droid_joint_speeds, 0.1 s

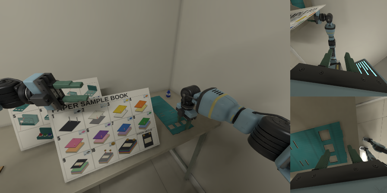R joints 105 26 -81 54 -99 89 -84, 651 -253 39, 0 1 -100, -93 -37 0, 56. L joints 124 63 -96 98 4 56 -7, 499 178 346, -1 -100 0, -17 1 99, 40. Torso joints 429. Base. Head -3 30. Camera 192 -5 503, 86 -4 -51, -5 -100 0

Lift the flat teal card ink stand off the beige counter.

[-0.09, -0.02, -0.02, -0.07, -0.03, -0.11, -0.05, 0.49, 0.00, 0.00, 0.00, 0.00, 0.00, 0.00, 0.00, 0.64, 0.000, 0.000, 0.000, 0.00, 0.00, 0.00]
